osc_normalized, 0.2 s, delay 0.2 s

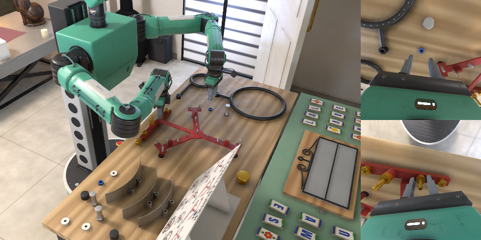R 379 -6 43, 1 -2 -100, -36 93 -2, 32. L 549 210 90, 0 0 -100, 1 -100 0, 42. Base. Camera 1037 -1076 1006, -36 70 -62, 88 48 3

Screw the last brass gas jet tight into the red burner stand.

[-0.003, -0.002, -0.005, -0.001, -0.002, 0.443, 0.42, 0.000, 0.000, 0.000, 0.000, 0.000, 0.000, 0.24, 0.000, 0.000, 0.000]
